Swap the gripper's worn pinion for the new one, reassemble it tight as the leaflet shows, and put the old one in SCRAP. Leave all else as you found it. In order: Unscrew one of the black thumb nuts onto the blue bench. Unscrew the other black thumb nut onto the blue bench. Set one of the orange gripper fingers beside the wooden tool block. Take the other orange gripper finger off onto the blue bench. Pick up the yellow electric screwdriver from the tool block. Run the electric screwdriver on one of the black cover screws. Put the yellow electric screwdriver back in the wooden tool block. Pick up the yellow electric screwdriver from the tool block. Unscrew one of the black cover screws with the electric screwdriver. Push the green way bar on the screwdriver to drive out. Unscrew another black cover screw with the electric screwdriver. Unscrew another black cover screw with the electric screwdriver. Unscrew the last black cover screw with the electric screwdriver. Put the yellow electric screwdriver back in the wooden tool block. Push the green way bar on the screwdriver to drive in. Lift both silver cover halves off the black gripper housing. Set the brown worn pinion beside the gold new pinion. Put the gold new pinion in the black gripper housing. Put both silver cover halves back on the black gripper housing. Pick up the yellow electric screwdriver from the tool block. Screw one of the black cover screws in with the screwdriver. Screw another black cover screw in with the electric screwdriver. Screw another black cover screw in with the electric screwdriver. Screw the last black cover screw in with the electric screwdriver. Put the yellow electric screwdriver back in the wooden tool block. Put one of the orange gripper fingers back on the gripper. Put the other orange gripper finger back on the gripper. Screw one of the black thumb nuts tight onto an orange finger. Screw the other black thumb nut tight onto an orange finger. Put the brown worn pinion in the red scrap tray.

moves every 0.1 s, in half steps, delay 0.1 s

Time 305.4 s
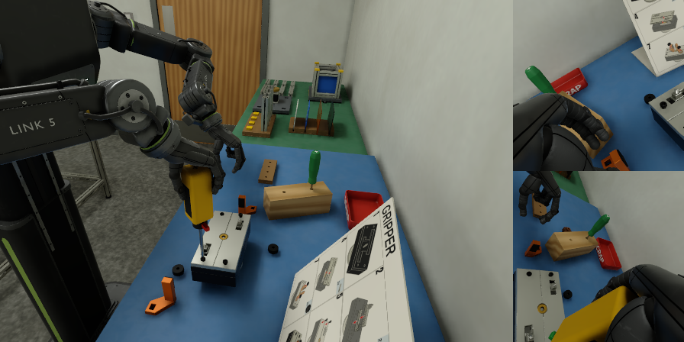C531 R474576363502600497581500558036t511514604i518562605m504563605r490564602l477558592e401528298 L483601427496597475401500516028t513481605i520441605m505441606r492466556l482467550e449546515

hold
hold
hold
hold
R497516500
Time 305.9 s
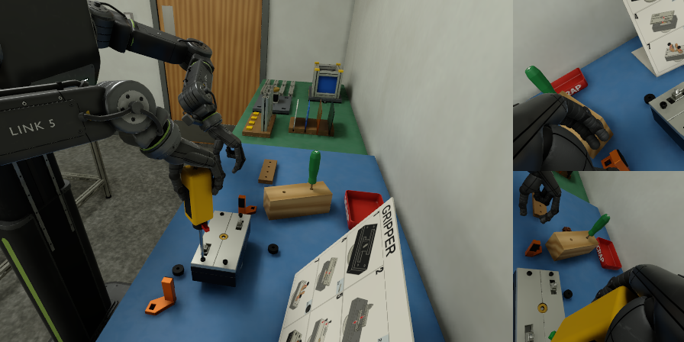C531 R474576363502600497581500558036t511514604i518562605m504563605r490563602l477558592e401528298 L483601427496597475401500516028t513481605i520441605m505441606r492466556l482467550e449546515

hold
hold
R497516497
hold
hold
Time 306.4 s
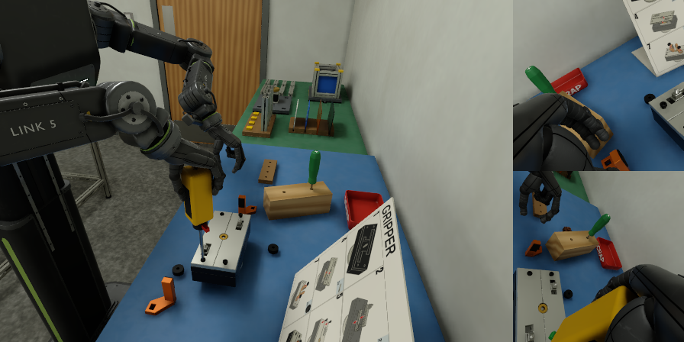C531 R474576363502600497581500558036t511514604i518562605m504563605r490563602l477558592e401528298 L483601427496597475401500516028t513481605i520441605m505441606r492466556l482467550e449546515

hold
hold
R497516500
hold
Rt507533490i499486497r499494498
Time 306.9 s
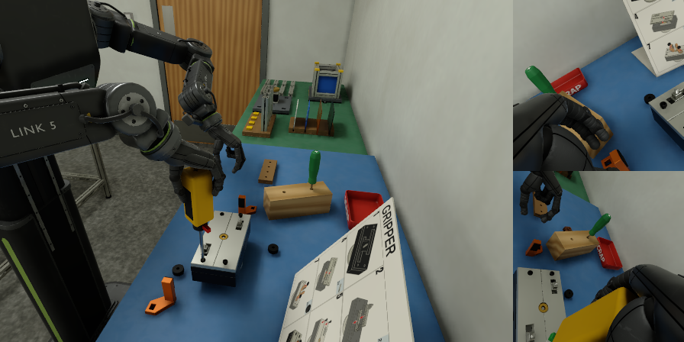C531 R474577363502600497581500559036t503513603i519559605m504563605r491567602l477558592e401528298 L483601427496597475401500516028t513481605i520441605m505441606r492466556l482467550e449546515

Rt515534490i499490498m499490498
Rt522535490r499492498
hold
Rt524535489
hold
Rt525536488i498491498m498489497
hold
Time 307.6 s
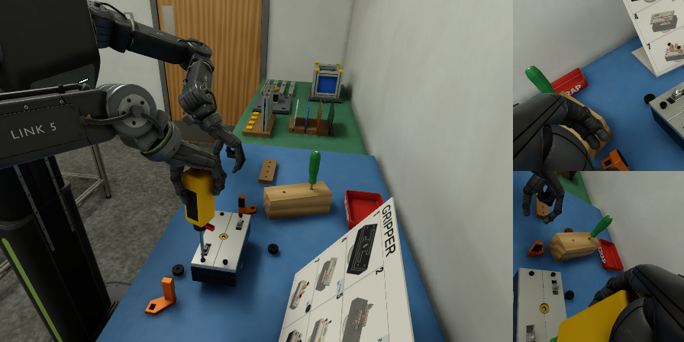C531 R474577363502600498580500560035t501514603i519559605m505564605r489568602l477558592e401528298 L483601426496597475401500516028t513481605i520441605m505441606r492466556l482467550e449546515

hold
R497510497499482501500
R496508496499460501500
R496506496501444501500
R494504498501438501500t521535488i498487497r500493499
R493502499501436501500
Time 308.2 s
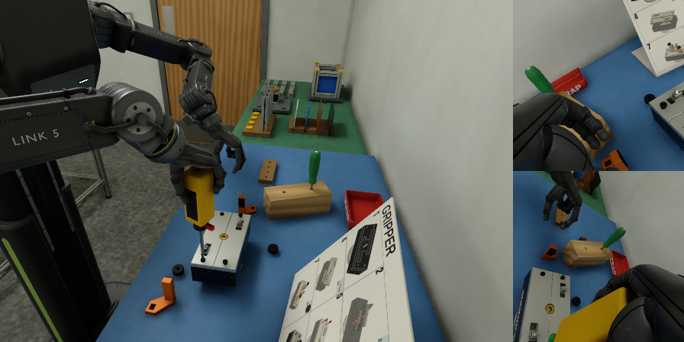C531 R474577363502600497566500575036t509514604i518562605m504564605r488566601l477558592e402528298 L483601426496597475401500516028t513481605i520441605m505441606r492466556l482467550e449546515

R492500501500438500500t514533488i498483496r500494499
R494498500500458500500t509532489i499481495
Rt504531489r501496500
Rt501530490i500480495r501497500
R496500502500500500500t499530490r501497500
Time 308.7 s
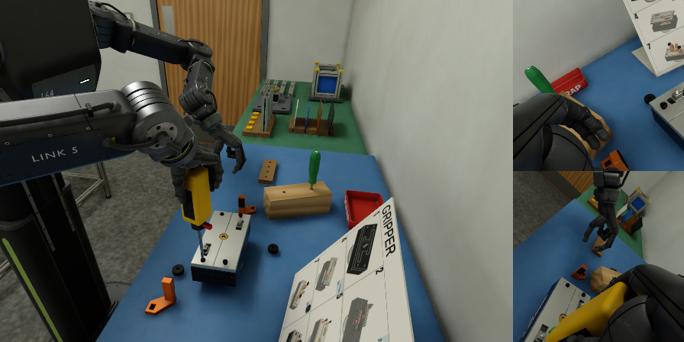C531 R473577362503600499532500595034t523516604i516564605m503562605r488560601l477558592e405529300 L483601426496597475401500516028t513481605i520441605m505441606r492466556l482467550e449546515

Rt498530490
Rt497530490
R497496500t496531490r501497499
R500476500t495531490i501480495
R500456500500504500500
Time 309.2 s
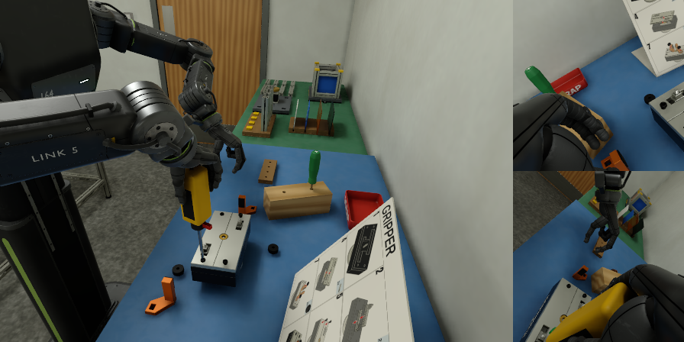C531 R473576362502600499532500595035t520515604i516564605m502562605r489560601l477558592e405529300 L483601426496597475401500516028t513481605i520441605m505441606r492466556l482467550e449546515

R510450501500516500500t495531490
R520462499500534500500t494531490e503482500
R534480498500550500500e509482502
R542492497500562500500
R544500499499566499500t496532490i500482496r501496499
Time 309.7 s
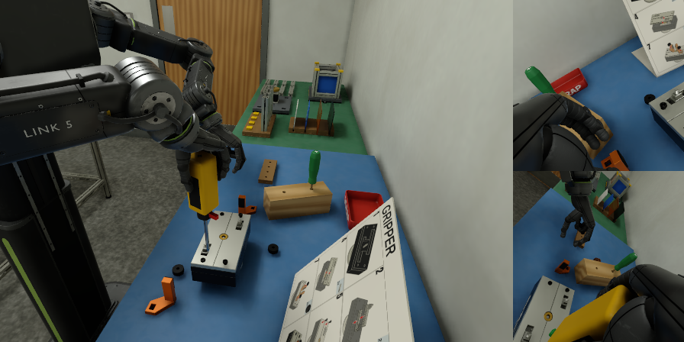C531 R478569362502600498552501586036t515514605i517563605m502562605r489562601l477558592e405526300 L483601426496597475401500516028t513481605i520441605m505441606r492466556l482467550e449546515

R541502499500566497500
R533508499500552497500
R524514500500534497500
R513514501
hold
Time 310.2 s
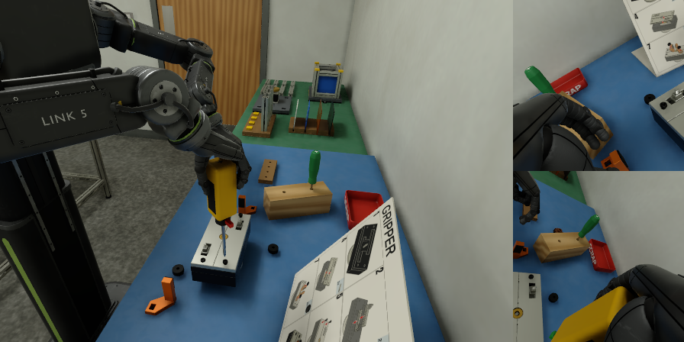C531 R486572361501600498581500559036t512514605i517562605m502563605r489563601l477558592e408526301 L483601426496597475401500516028t513481605i520441605m505441606r492466556l482467550e449546515

hold
hold
hold
R496498502500500500500t499533489i500484496m501491497r500495499
R496500502501500501500
R494502500
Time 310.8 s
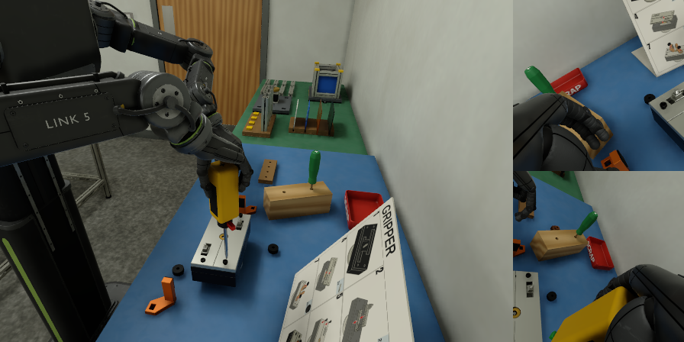C531 R486573361501600497581500558036t511514604i517562605m503563605r489564601l477558592e409526301 L483601426496597475401500516028t513481605i520441605m505441606r492466556l482467550e449546515

R494504500501502501500
R494508500
R496512502
R499516501
R499518501
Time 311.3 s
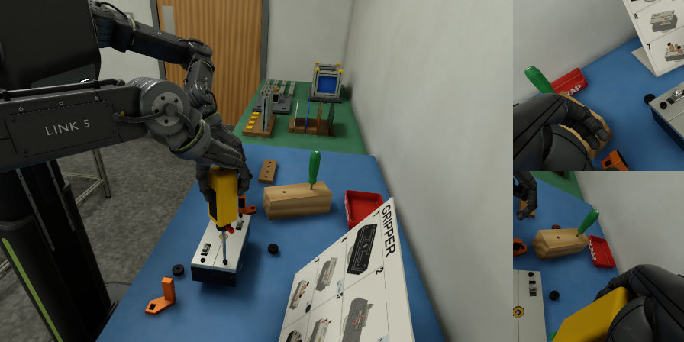C531 R486575361501600499582500558036t510514604i517562605m503563605r489564602l477558592e408527301 L483601426496597475401500516028t513481605i520441605m505441606r492466556l482467550e449546515

R497516500
Rt503532489r501494499
hold
R499514499
hold
